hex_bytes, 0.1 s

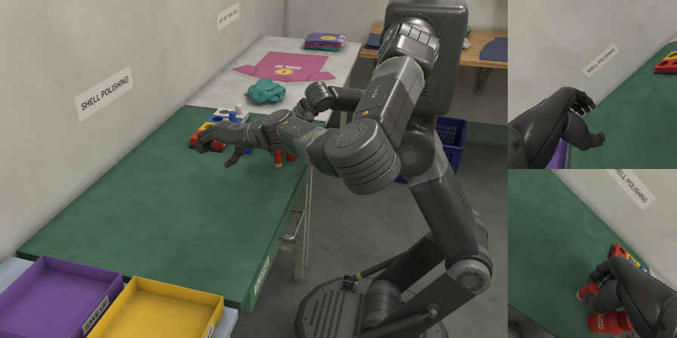R 68 719 1358, -7 100 2, -98 -7 19, 18, tips 15 30 124, 21 62 125, 4 65 125, -12 58 122, -27 60 109. L -95 571 1068, -42 87 26, 74 49 -46, 51, tips 15 -14 124, 21 -80 126, 4 -79 126, -12 -80 121, -28 -82 109. Base. Camera 1553, -1 50 87, 100 1 0

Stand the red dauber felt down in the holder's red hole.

8038067DD800800800F7F800800800800800800800800800800800800800800800800800800800800800787800800800800800800800800800800800800800800800800800800
